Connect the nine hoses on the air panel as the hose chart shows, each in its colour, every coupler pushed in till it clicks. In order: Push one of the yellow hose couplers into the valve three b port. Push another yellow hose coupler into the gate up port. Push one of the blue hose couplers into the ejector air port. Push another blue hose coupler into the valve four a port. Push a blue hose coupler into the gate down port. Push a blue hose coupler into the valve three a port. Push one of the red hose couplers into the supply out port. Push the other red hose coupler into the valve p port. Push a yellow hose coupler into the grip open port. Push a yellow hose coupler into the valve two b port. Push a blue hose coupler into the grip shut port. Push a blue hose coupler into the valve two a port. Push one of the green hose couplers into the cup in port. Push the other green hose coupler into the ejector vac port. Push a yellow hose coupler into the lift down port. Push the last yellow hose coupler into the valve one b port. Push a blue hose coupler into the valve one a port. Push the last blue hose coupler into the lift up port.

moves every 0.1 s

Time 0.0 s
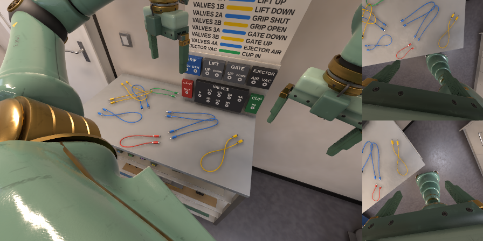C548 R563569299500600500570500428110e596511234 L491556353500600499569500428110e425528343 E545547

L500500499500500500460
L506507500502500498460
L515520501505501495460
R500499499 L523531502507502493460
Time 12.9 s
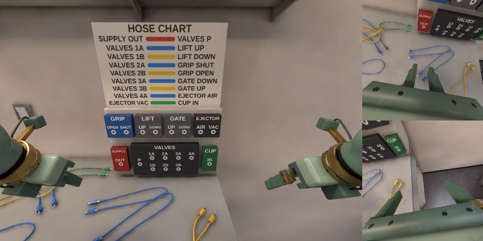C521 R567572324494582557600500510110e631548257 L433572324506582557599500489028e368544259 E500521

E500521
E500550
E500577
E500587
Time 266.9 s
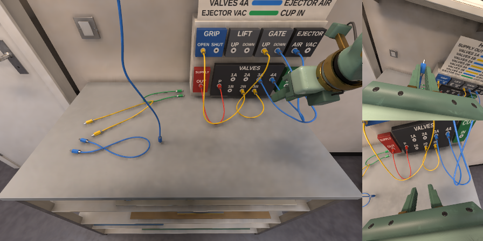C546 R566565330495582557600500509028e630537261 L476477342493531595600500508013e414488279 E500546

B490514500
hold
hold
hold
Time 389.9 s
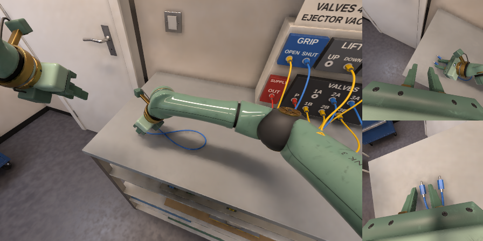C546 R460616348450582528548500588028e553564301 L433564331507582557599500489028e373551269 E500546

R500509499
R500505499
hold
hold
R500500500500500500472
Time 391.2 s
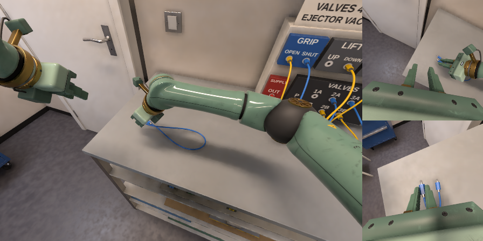C546 R461602348450581531551500586014e556559302 L433564331507582557599500488028e373551269 E500546

R507446501502506503500e512469506
R509445502503508504500
R511445503503510505500
R513445503504512506500
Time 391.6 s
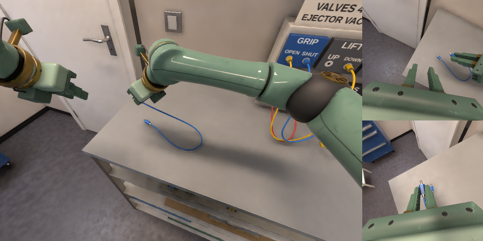C546 R465581349449577539561500579014e562546304 L433564331507582557599500488028e373551268 E500546

R515445504505514506500
R516446504506515506500
R517446504507515506500
R518446504508515506500
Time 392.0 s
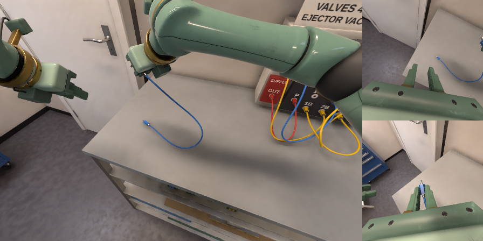C546 R473554351454566559579500562014e568533303 L433564331507582557599500488028e373551268 E500546

R518446504507515506500
R518445504508515505500
R518446504508515504500
R519446504508516504500
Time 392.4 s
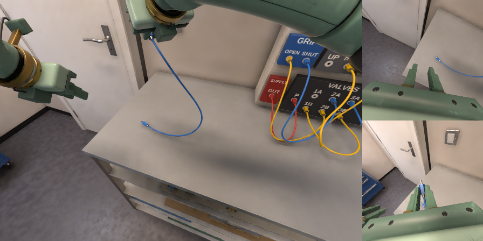C546 R481530353465555576591500542014e570519300 L433564331507582557599500488028e373551268 E500546

R519446504508516503500e498465487
R519445503509515502500
R519446503509515502500
R520446503509515502500
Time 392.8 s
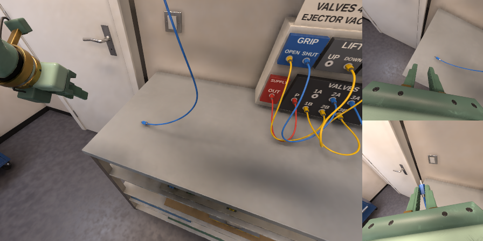C546 R490506354483543589598500519014e569505294 L433564331507582557599500489028e373551269 E500546

R518451502509514501500
R516455501508513501500
R514461501507511501500
R512469501506509500500
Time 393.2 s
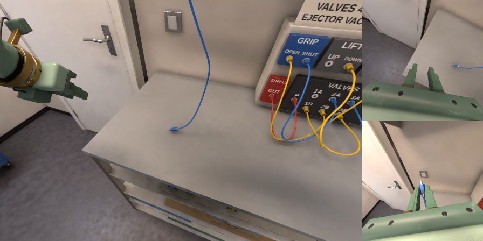C546 R497487355499533594600500501014e565495289 L433564331507582557599500489028e373551269 E500546

R507482500
hold
R501499500
hold
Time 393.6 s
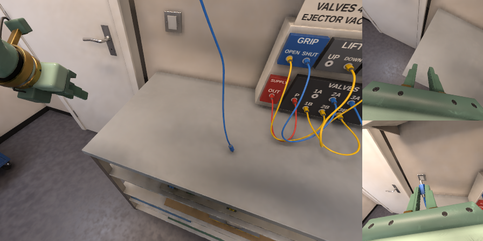C546 R498484355501531595600500499014e563493287 L433564331507582557599500488028e373551268 E500546

hold
hold
hold
hold
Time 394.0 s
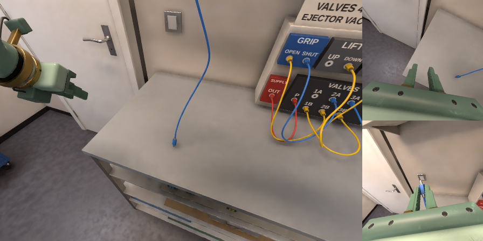C546 R498484355501531595600500499014e563494287 L433564331507582557599500488028e373551269 E500546

hold
hold
hold
R500499499
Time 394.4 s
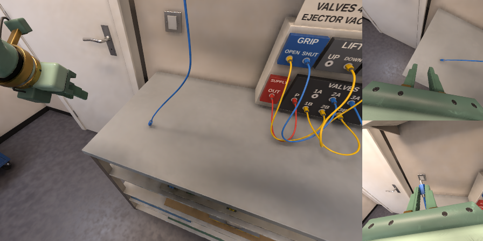C546 R498484355501531595600500499014e564494287 L433564331507582557599500488028e373551269 E500546

hold
hold
hold
hold
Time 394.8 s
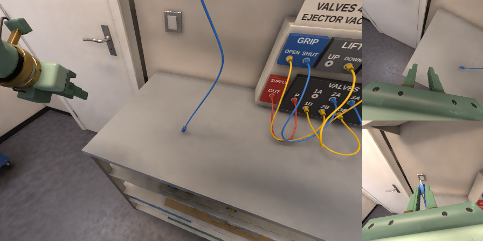C546 R498484355501531595600500499014e563494287 L433564331507582557599500488028e373551269 E500546

hold
hold
hold
hold
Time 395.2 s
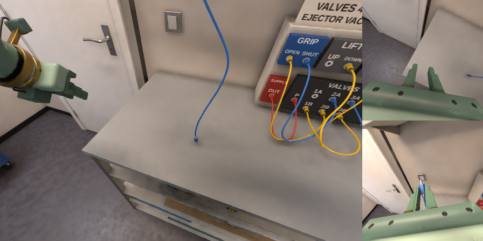C546 R498484355501531595600500499014e563493287 L433564331507582557599500488028e373551269 E500546

hold
hold
hold
hold
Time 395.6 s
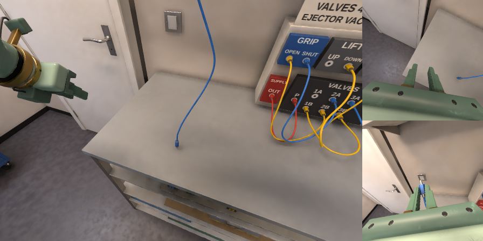C546 R498484355501531595600500499014e563493287 L433564331507582557599500488028e373551269 E500546

hold
hold
hold
hold
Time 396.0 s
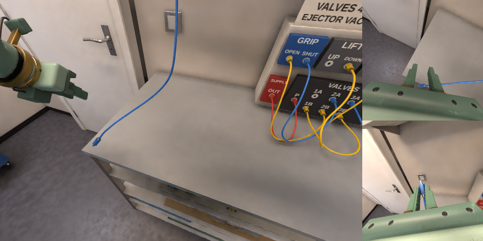C546 R498484355501531595600500499014e563493287 L433564331507582557599500488028e373551269 E500546

hold
hold
hold
hold
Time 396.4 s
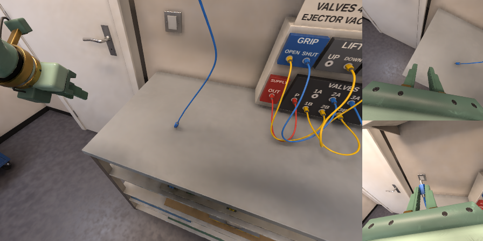C546 R498484355501531595600500499014e563493287 L433564331507582557599500488028e373551269 E500546

hold
hold
hold
hold
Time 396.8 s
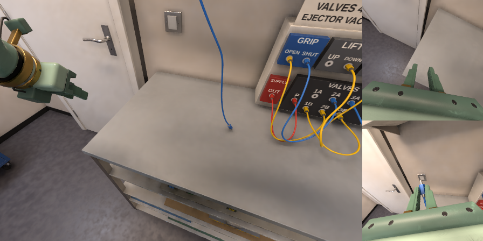C546 R498484355501531595600500499014e563494287 L433564331507582557599500488028e373551269 E500546

hold
hold
R500502499
R500505499
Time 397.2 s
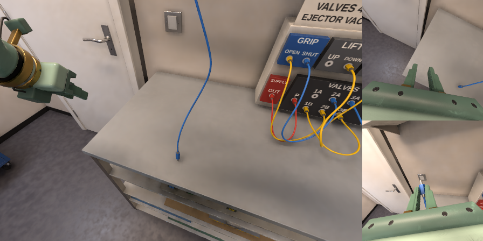C546 R498485355501531595600500499014e564494287 L433564331507582557599500488028e373551269 E500546

R500505499
R500505499
R501505500
R501505500
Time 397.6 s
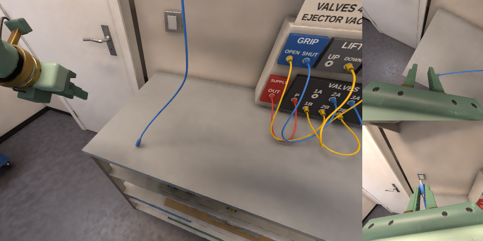C546 R498488355501531595600500499014e564495288 L433564331507582557599500488028e373551269 E500546

R500505499
R500504499
hold
hold
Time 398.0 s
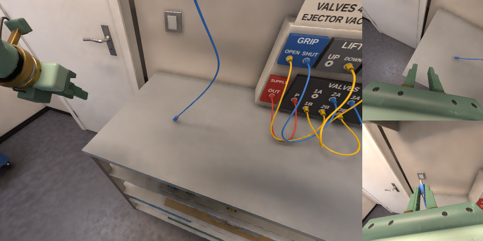C546 R498489355501531595600500499014e565495288 L433564331507582557599500488028e373551269 E500546

hold
hold
hold
hold
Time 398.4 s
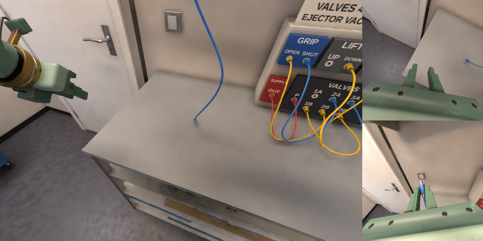C546 R498489355501531595600500499014e565495288 L433564331507582557599500488028e373551269 E500546

hold
hold
hold
hold
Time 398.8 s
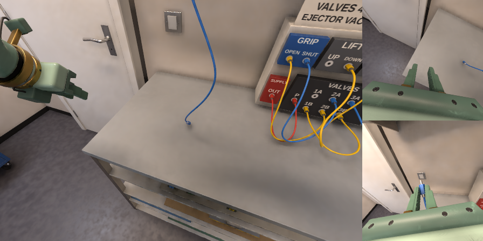C546 R498489355501531595600500499014e565495288 L433564331507582557599500488028e373551269 E500546

hold
hold
hold
hold
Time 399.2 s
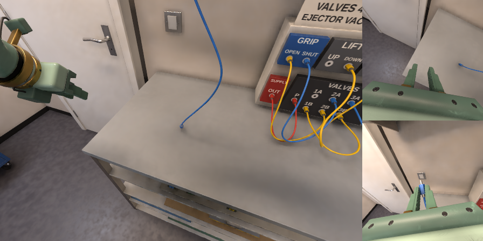C546 R498489355501531595600500499014e565495288 L433564331507582557599500488028e373551269 E500546

hold
hold
hold
hold
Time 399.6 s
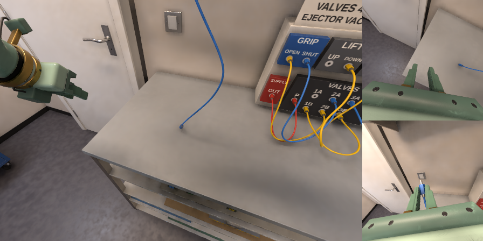C546 R498489355501531595600500499014e565495288 L433564331507582557599500488028e373551269 E500546

hold
hold
hold
hold
hold
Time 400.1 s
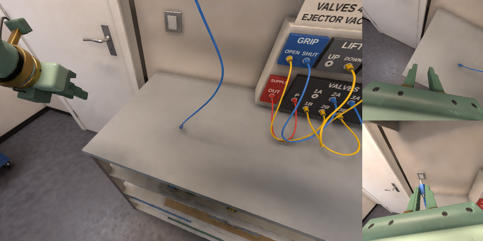C546 R498489355501531595600500499014e565495288 L433564331507582557599500488028e373551269 E500546

R493512490497501500500
R486526481494502500500
R482534476492502500500
R481539473490502500500
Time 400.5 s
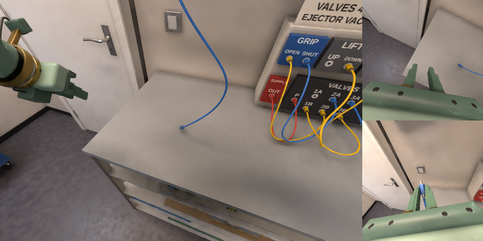C546 R493499349503538593600500497014e562494288 L433564331507582557599500488028e373551269 E500546

R484544473488502500500
R490547474486503501500
R500549477486504501500
R510550480486504501500
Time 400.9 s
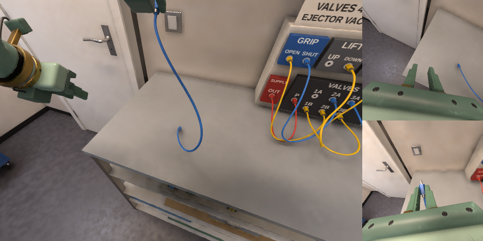C546 R488517339506552585600500493014e558494288 L433564331507582557599500488028e373551269 E500546

R522548486485504501500
R530545492486504501500
R535541496487504501500
R538537498488504501500
